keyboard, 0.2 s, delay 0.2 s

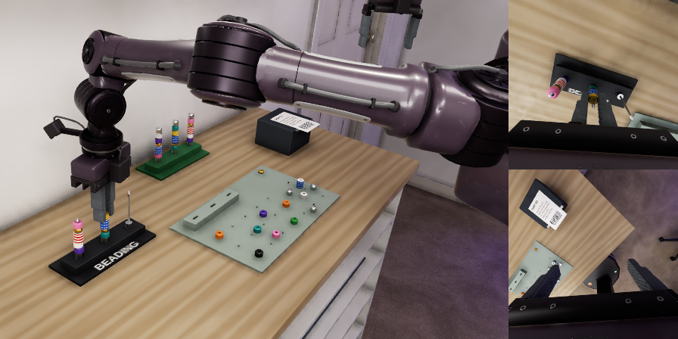R 346 300 1258, 0 100 0, 97 0 24, 110. L -211 541 799, 0 100 0, 33 0 94, 15. Base. Camera 1509, 5 47 88, 99 -11 0

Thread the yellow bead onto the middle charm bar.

L> z15
